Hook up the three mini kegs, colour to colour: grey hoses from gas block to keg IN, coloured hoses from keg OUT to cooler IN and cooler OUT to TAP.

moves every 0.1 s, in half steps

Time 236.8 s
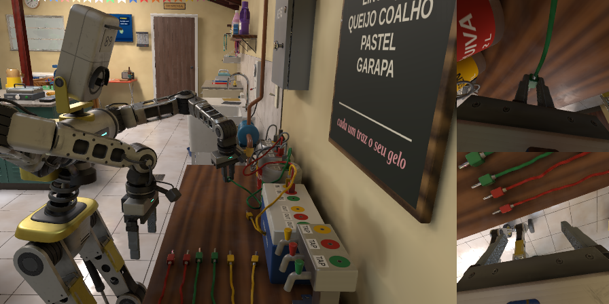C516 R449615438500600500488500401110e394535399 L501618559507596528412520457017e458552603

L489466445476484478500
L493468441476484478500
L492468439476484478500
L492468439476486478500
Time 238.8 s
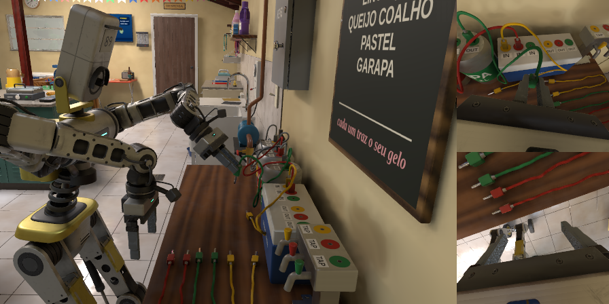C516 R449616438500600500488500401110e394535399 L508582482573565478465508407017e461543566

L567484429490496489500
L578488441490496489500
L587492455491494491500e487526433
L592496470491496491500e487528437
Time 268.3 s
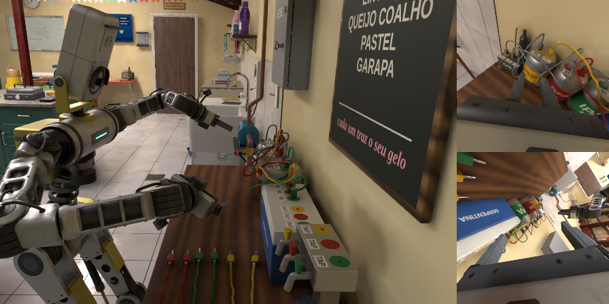C516 R487591460530532590416465541110e399581393 L502576589581548533538499408032e429555637

R489564510444462481500e544484512
R493556499447466484500e539484512
R496548488451470486500e535482512
R497540481455474491500e530484512
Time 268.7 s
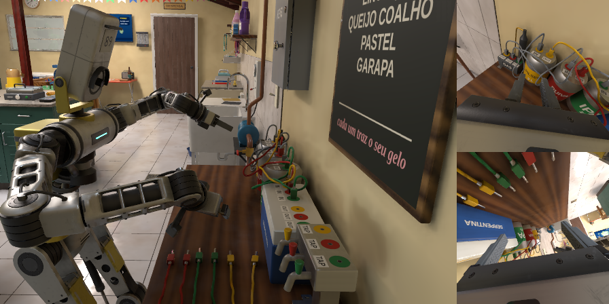C516 R485603459514563576404490526110e408577396 L502576589581548533538499408032e429556637

R499532480461478493500e528484511
R501526479466482494500e522484509
R504518480473484495500e517484507
R503512483480488496500
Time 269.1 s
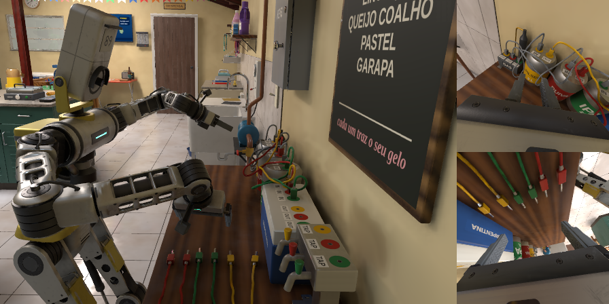C516 R486608455508579561401499514110e413573398 L502576589581548533538499408032e429555637

R501506488486494498500
R499502494493496499500
hold
R502500499500500500500
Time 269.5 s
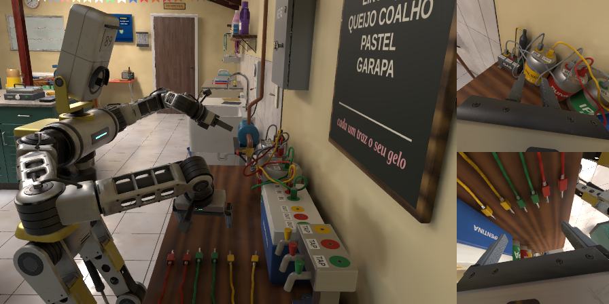C516 R486608453507582557401500511110e414573399 L502576589581548533538499408032e429555637

hold
hold
R509500500499502498493
R521502501500504496471
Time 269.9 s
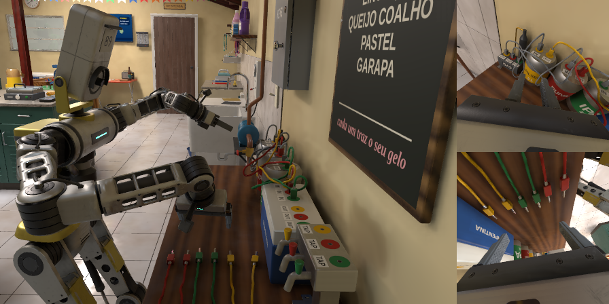C516 R487608453508582557401501513088e415573399 L502576589581548533538499408032e429555637

R541504502498504492500
R561506501497506486470
R579510501496510482500
R589518501495512480483
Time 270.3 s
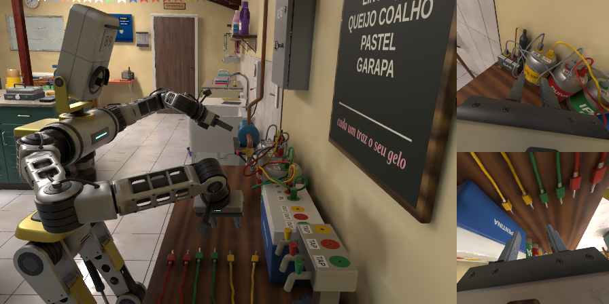C516 R502610454520582554402512518037e421574403 L502576589581548533538499408032e429555637

R585532500496512478500
R572548500495512476497
R553554499496512478500
R535552498497510484500
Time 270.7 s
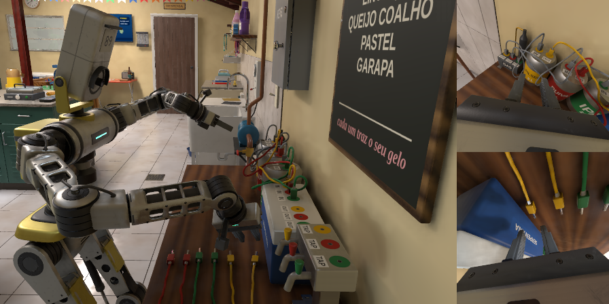C516 R516620454538579549408528526032e426578407 L502576589581548533538499408032e429555637

R520540499496506488500e498512501
R511524499498504492500e496502497
R504510498e496500497
Re500502500
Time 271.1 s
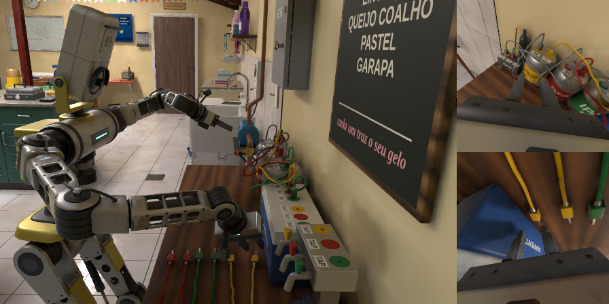C516 R518625453542577547410533528032e426580407 L502576589581548533538499408032e429556637

R500500500
hold
hold
R500504500498498501500
R500508500496494502496
